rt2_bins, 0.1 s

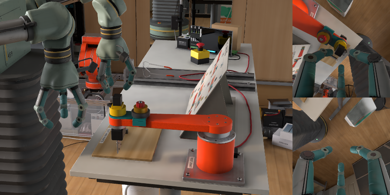R 387 -399 272, 0 0 -100, 24 -97 0, 54, tips 0 -35 147, 30 17 146, -31 17 146. L 462 -135 264, 2 4 -100, -48 -88 -4, 49, tips 0 33 146, 28 -16 147, -28 -16 147. Base. Camera 712 -1335 723, -12 92 -38, 99 13 -1

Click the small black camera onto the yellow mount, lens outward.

0 128 128 128 128 128 128 158 128 128 128 128 128 128 128 128 128 128 128 144 128 128 128 117 128 130 128 130 126 128 126 126 128 128 128 128
